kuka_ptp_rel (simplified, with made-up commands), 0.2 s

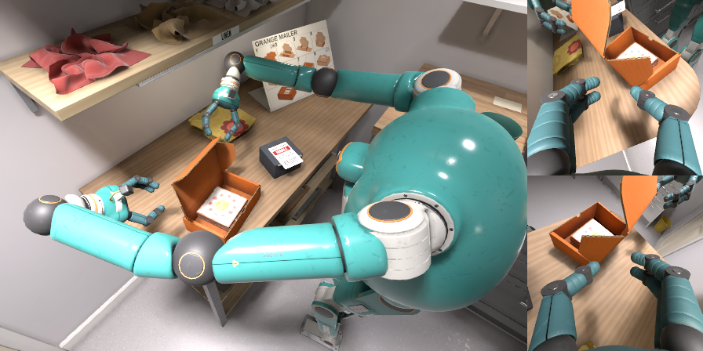R joints 80 27 -35 50 106 -87 -15, 576 12 991, -21 78 -59, 74 52 43, 43, tips 0 -31 146, 12 30 147, -12 30 147. L joints 75 49 -20 32 102 -112 -41, 565 302 992, -15 -79 -60, -76 48 -44, 42, tips 0 30 145, 12 -29 147, -12 -29 147. Torso joints 466. Base. Camera 118 538 1582, 32 -57 -76, -87 -50 2

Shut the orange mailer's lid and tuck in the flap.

R: PTP_REL {A1 -1.87, A2 0.15, A3 -0.64, A4 5.64, A5 -1.92, A6 3.98, A7 5.99}
R: GRIP(42.9)
L: PTP_REL {A1 -8.44, A2 2.15, A3 3.77, A4 15.97, A5 2.84, A6 5.68, A7 11.16}
L: GRIP(43.1)
